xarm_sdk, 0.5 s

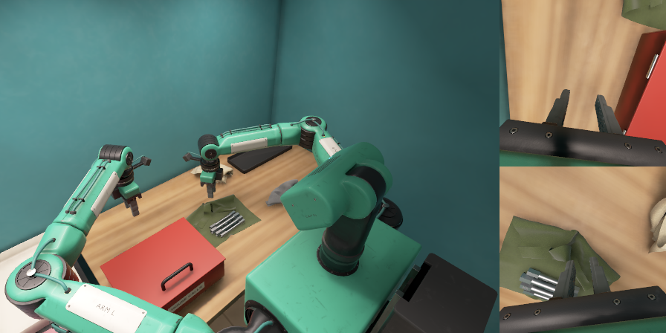R 623 -116 74, 1 -1 -100, 61 -79 1, 23. L 682 167 132, 0 -1 -100, -100 -1 0, 40. Base. Camera -63 374 841, 56 -56 -61, -69 -72 3
right.set_servo_cartesian([623.2, -116.1, 74.0, 179.5, -0.1, 37.4])
right.set_gripper_position(176)
left.set_servo_cartesian([682.0, 166.6, 132.5, -179.9, -0.4, -89.6])
left.set_gripper_position(307)
base.move(0.0, 0.0, 0.0)

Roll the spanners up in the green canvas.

right.set_servo_cartesian([602.7, -136.8, 78.4, 180.0, 0.0, 59.5])
right.set_gripper_position(106)
left.set_servo_cartesian([637.6, 87.9, 125.7, -179.9, -0.4, -89.6])
left.set_gripper_position(183)
